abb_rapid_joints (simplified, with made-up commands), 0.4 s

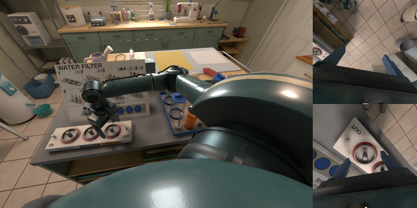R joints 67 33 -78 99 72 -92 44, 448 -119 943, -1 1 -100, -35 94 1, 90. L joints 141 84 -112 112 -74 115 -150, 330 419 1206, 0 0 -100, 0 100 0, 110. Torso joints 475. Base. Head -45 46. Camera 87 -57 1404, 49 -49 -72, -71 -71 0
T_ROB_R: MoveAbsJ [67.1,32.9,-78.3,99.2,71.6,-91.8,43.7], v10, fine, tool0;
T_ROB_R: g_MoveTo 89.8;
T_ROB_L: MoveAbsJ [141.2,84.5,-112.0,111.5,-74.2,115.0,-150.2], v10, fine, tool0;
T_ROB_L: g_MoveTo 110.0;
Set_torso [474.7];
Set_base [0.0,0.0,0.0];
Set_head [-44.9,45.7];

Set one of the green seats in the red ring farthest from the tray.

T_ROB_R: MoveAbsJ [72.2,40.9,-72.4,108.1,79.5,-99.3,41.7], v300, fine, tool0;
T_ROB_L: MoveAbsJ [141.2,84.4,-112.0,111.6,-74.1,115.0,-150.2], v10, fine, tool0;
Set_head [-44.8,45.7];
